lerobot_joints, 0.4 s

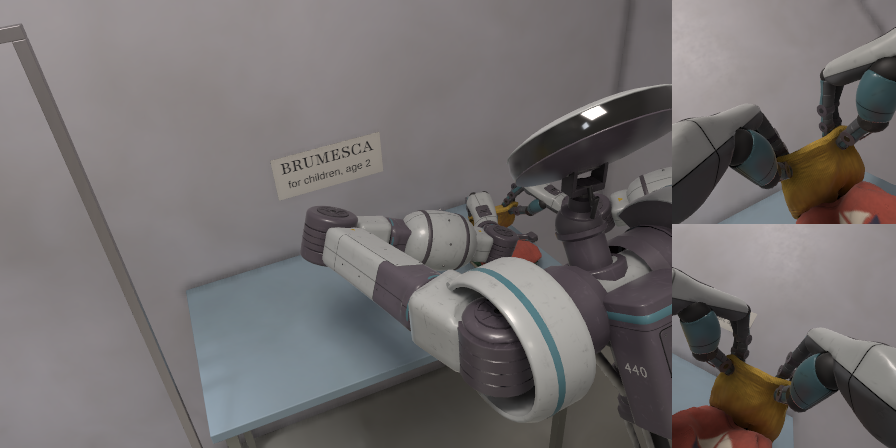R joints 105 86 -104 129 -38 -39 125, 680 -340 176, 72 21 -66, 67 2 74, 3, tips 23 44 154, 32 68 156, 6 67 156. L joints 116 12 -113 114 -9 -83 116, 701 -233 173, 68 -32 -66, -66 14 -74, 2, tips 20 -44 153, 27 -66 154, 7 -66 156. Torso joints 421. Base. Camera -385 609 1030, 80 -30 -53, -42 -90 -13
{"right_j1.pos": 105.3, "right_j2.pos": 85.9, "right_j3.pos": -104.2, "right_j4.pos": 129.2, "right_j5.pos": -38.3, "right_j6.pos": -38.6, "right_j7.pos": 124.8, "right_grip.pos": 2, "right_thumb_x.pos": 22.7, "right_thumb_y.pos": 43.9, "right_thumb_z.pos": 153.7, "right_index_x.pos": 32.1, "right_index_y.pos": 67.6, "right_index_z.pos": 156.0, "right_middle_x.pos": 5.7, "right_middle_y.pos": 67.0, "right_middle_z.pos": 155.7, "left_j1.pos": 116.5, "left_j2.pos": 12.5, "left_j3.pos": -112.7, "left_j4.pos": 114.2, "left_j5.pos": -9.5, "left_j6.pos": -82.9, "left_j7.pos": 116.5, "left_grip.pos": 2, "left_thumb_x.pos": 19.6, "left_thumb_y.pos": -43.8, "left_thumb_z.pos": 153.4, "left_index_x.pos": 26.8, "left_index_y.pos": -66.1, "left_index_z.pos": 154.5, "left_middle_x.pos": 6.7, "left_middle_y.pos": -66.2, "left_middle_z.pos": 155.9, "t1.pos": 421.2, "forward.pos": 0.0, "left.pos": 0.0, "turn_left.pos": 0.0}

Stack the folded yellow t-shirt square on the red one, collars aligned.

{"right_j1.pos": 103.5, "right_j2.pos": 87.7, "right_j3.pos": -105.3, "right_j4.pos": 131.5, "right_j5.pos": -41.9, "right_j6.pos": -40.3, "right_j7.pos": 126.4, "right_grip.pos": 0, "right_thumb_x.pos": 26.0, "right_thumb_y.pos": 79.4, "right_thumb_z.pos": 138.6, "right_index_x.pos": 28.3, "right_index_y.pos": 42.6, "right_index_z.pos": 144.5, "right_middle_x.pos": 6.7, "right_middle_y.pos": 53.4, "right_middle_z.pos": 148.5, "left_j1.pos": 115.6, "left_j2.pos": 12.0, "left_j3.pos": -113.9, "left_j4.pos": 116.7, "left_j5.pos": -10.6, "left_j6.pos": -86.1, "left_j7.pos": 116.9, "left_grip.pos": 0, "left_thumb_x.pos": 25.2, "left_thumb_y.pos": -78.0, "left_thumb_z.pos": 138.9, "left_index_x.pos": 28.9, "left_index_y.pos": -44.4, "left_index_z.pos": 144.5, "left_middle_x.pos": 7.0, "left_middle_y.pos": -52.4, "left_middle_z.pos": 148.7, "t1.pos": 420.9, "forward.pos": -0.1, "left.pos": 0.0, "turn_left.pos": 0.0}
